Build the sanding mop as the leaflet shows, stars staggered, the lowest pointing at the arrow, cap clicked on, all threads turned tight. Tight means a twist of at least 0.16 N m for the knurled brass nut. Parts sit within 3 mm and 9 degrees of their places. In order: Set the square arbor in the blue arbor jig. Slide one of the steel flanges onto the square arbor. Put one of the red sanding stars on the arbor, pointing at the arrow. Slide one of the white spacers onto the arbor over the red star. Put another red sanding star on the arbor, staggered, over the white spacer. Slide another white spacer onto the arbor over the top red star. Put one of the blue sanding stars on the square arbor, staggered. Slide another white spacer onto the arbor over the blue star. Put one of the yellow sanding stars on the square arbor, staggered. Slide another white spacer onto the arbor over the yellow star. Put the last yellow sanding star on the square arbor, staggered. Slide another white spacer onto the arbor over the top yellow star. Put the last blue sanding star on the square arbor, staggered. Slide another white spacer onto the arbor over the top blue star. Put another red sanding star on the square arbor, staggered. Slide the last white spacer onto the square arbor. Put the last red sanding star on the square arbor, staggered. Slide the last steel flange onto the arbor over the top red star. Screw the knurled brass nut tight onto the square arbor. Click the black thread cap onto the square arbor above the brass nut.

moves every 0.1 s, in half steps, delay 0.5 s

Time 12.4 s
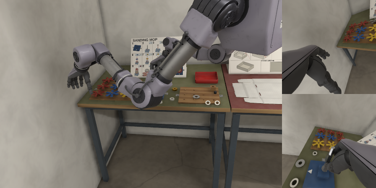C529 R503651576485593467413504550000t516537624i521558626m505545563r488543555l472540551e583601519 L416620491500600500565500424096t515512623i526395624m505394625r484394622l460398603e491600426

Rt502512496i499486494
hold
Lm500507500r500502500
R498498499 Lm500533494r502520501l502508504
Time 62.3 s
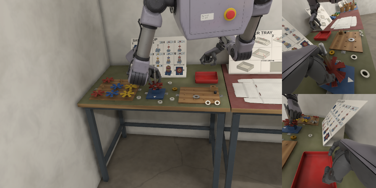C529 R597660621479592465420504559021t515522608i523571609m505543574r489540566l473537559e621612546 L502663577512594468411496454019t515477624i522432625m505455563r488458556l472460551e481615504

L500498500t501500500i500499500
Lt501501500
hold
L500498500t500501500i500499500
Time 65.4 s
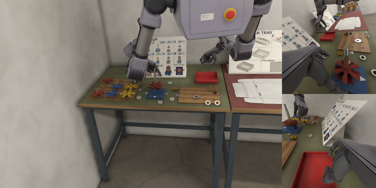C529 R597660621479592465420504559021t515522608i523571609m505543574r489540566l473537559e621612546 L498656588513594469412496453070t515511623i526396625m505457575r489460566l473462559e478614515

L461500433499440496500t500490487i499510487
L470502434499440496500t500490488i499509490
L478502437500442498500t500490492i499509494
L487500441500446498500t500496497i500503498
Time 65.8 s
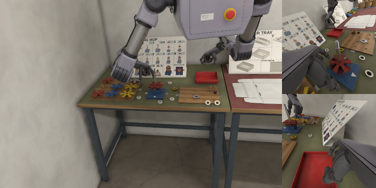C529 R597660621479591465420504559021t515522608i523571609m505543574r489540566l473537559e621612546 L489656578521594472429495429053t515500625i525408625m505457575r489460566l473462559e460604496

L493500444500448498500t500498499i500503499
L500500445502448498500t500498500
L508502444502446498500t501495499i500504499m500500499r500500499
L524510446502444498500t500499500i500501500r500500499
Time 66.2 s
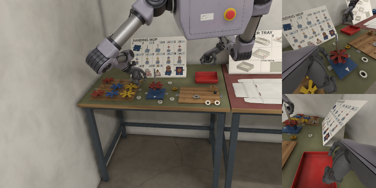C529 R597660621479591465420504559021t515522608i523571609m505543574r489540566l473537559e621612546 L481656565533593483464495407031t515486612i524422612m505457575r489460566l473462559e441580477

L541520451500444498500t500499500i500501500
L564534466500454498500t500497499i500504499m500500498r500500499l500500499
L578542482500468498500t500501500i500500501m500500501r500500501l500500501
L587546499502480498500t500501500i500499501r500500501l500500501
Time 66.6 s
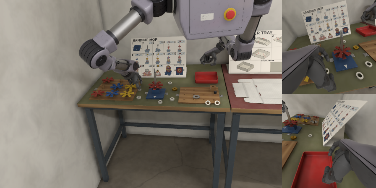C529 R597660621479591465420504559021t515522608i523571609m505543574r489540566l473537559e621612546 L480656554538592496501495400024t515481609i523427609m505457575r489460566l473462559e444571463

L588546507500490500500
L570546509500496500500i500499500
L544540507
L517528503
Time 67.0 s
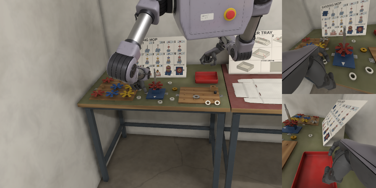C529 R597660621479591465420504559021t515522608i523571609m505543574r489540566l473537559e621612546 L487659545539592511537495407019t516478608i523430609m505457573r489460565l473462559e476582443

hold
hold
hold
hold
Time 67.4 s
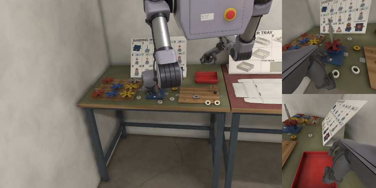C529 R597660621479592465420504559021t515522608i523571609m505543574r489540566l473537559e621612546 L504669546537591515546496411021t516479608i523429610m505457575r489460566l473462560e515592444

hold
L498516500
L498530500
L500540500
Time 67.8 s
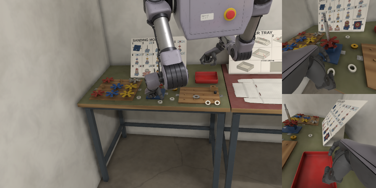C529 R597660621479591465420504559021t515522608i523571609m505543574r489540566l473537559e621612546 L507672546538591515546496411021t516479608i523429610m505457575r489460566l473462560e519594446

L500540500
L500534500
L500524500
L500514498
hold
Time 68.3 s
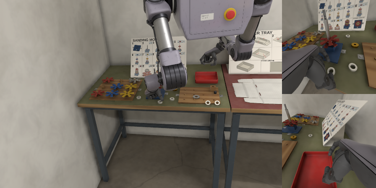C529 R597660621479591465420504559021t515522608i523571609m505543574r489540566l473537559e621612546 L506675546538591515546496411021t516479608i523429610m505457575r489460566l473462560e518595447

hold
Li500498501
Lt500498501i500500501
Lt500495501i500504501
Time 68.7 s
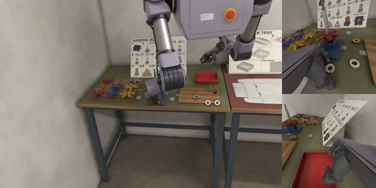C529 R597660621479591465420504559021t515522608i523571609m505543574r489540566l473537559e621612546 L506681547538591516546497411020t516479608i523431609m505457575r489460566l473462560e517597449

hold
Li499505500
Li499505500
Lt499498500i499505500
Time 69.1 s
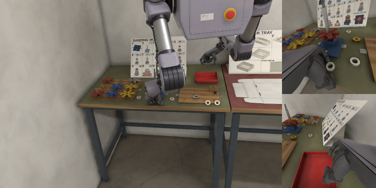C529 R597660621479591465420504559021t515522608i523571609m505543574r489540566l473537559e621612546 L506682546538591516546496411020t516478608i523431609m505457575r489460566l473462560e516597449

Lt499500500i500502499m500500499l500500499
Lt500494498i500506497m500500497r500500498l500500498
Lt500489496i499510494r500500497l500500497
Lt500488496i499511494m500500497
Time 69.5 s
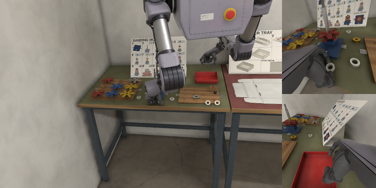C529 R597660621479591465420504559021t515522608i523571609m505543574r489540566l473537559e621612546 L506682546538591515546496411013t516475608i522436610m505457575r489460566l473462560e516597449

L500500500t501487496i499513494m500500497r500500497l500500498
L498486498m500500497r500500497l500500498
L496470499m500500497l500500498
L493452505502508500500t501489496i499511494m500500497r500500497l500500498
L486440514502518500500t501493498i500507497m500500497l500500498
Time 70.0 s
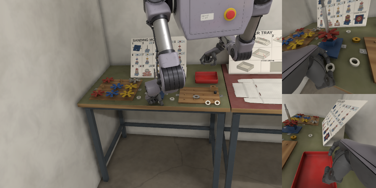C529 R597660621479591465420504559021t515522608i523571609m505543574r489540566l473537559e621612546 L506682546538591515546496411011t516473607i522438609m505457572r489460564l473462558e516597449

L478426528500528500500t501494498i500506497m500500497r500499497l500499498
L471416537500534500500i499507497m500500497l500499498
L470412541500538500500t501492497i499508496m500499498r500499498l500499498
L470410541500540500500t501491497i499509495m500499498r500499499
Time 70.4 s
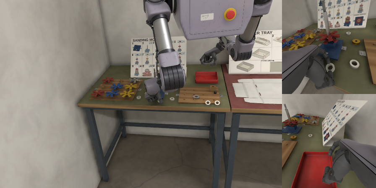C529 R597660621479591465420504559021t515522608i523571609m505543574r489540566l473537559e621612546 L506679546538591515545496411011t516473608i522438610m505457568r489460561l473462555e516596448

L472410541500540500500t502489496i499511494m500499499r500499499l500499499
L474416538500538498500t502487495i499513493m500499499r500499499
L477422538500538498500t502489496i499511494r500499499l500499499
L481432537498536500500t502487495i499512493
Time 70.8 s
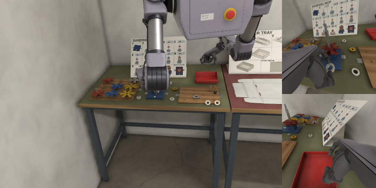C529 R597660621479591465420504559021t515522608i523571609m505543574r489540566l473537559e621612546 L501663552540591508527497404011t515473608i522438610m505457564r488459557l473461553e502595447

L494440539498538500500t502492497i499509496
L505444548500542500500t502494498i500506497
L512458551500542500500
L521472547500538500500
